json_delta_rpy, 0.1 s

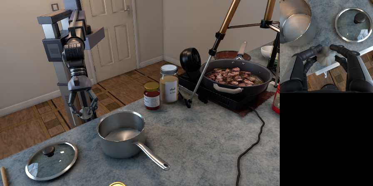R 413 -873 1005, 18 -44 -88, -92 -38 0, 18, tips 19 -17 144, 18 16 144, -18 28 146, -18 -31 147. Camera 778 -1498 1475, -18 85 -50, 98 16 -7

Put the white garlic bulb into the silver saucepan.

{"arm": {"position": {"x": 0.1, "y": -0.1, "z": 10.5}, "grip": 0.02}}
